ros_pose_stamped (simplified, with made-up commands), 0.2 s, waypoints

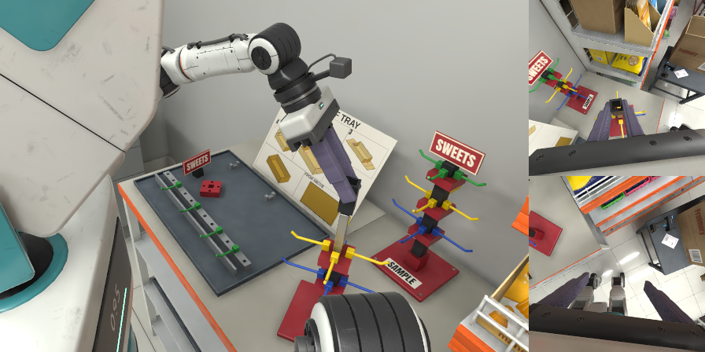R 334 -133 276, 0 0 -100, -17 -98 0, 128. L 485 237 363, 48 -31 -82, -54 -84 0, 25. Base. Camera 239 -263 763, 16 80 -58, 99 -17 4
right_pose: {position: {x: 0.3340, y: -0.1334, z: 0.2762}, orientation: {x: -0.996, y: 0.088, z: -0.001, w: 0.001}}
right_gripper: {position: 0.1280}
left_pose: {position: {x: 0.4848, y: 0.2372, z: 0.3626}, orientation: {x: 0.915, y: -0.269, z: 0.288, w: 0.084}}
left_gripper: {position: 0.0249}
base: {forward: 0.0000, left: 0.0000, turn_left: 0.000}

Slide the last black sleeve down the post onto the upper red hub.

right_pose: {position: {x: 0.3343, y: -0.1335, z: 0.2762}, orientation: {x: -0.996, y: 0.087, z: -0.001, w: 0.001}}
left_pose: {position: {x: 0.4838, y: 0.2370, z: 0.3576}, orientation: {x: 0.916, y: -0.268, z: 0.288, w: 0.084}}
left_gripper: {position: 0.0000}
base: {forward: -0.0001, left: -0.0001, turn_left: 0.000}
